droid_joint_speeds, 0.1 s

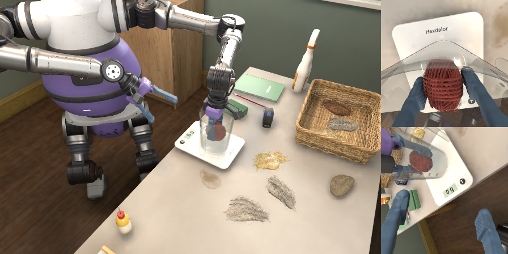R joints 98 -9 -106 87 -101 32 -64, 406 256 159, 15 67 -73, -10 -72 -69, 100. L joints 69 68 -74 97 82 -87 -101, 476 427 89, 0 0 -100, 77 -63 0, 51. Torso joints 165. Camera 1153 185 741, -73 16 -67, 22 98 0

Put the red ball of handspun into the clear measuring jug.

[0.00, 0.00, 0.00, 0.01, -0.01, 0.00, 0.01, 0.00, -0.02, 0.00, 0.00, -0.01, -0.01, 0.02, 0.00, 0.56, 0.000]
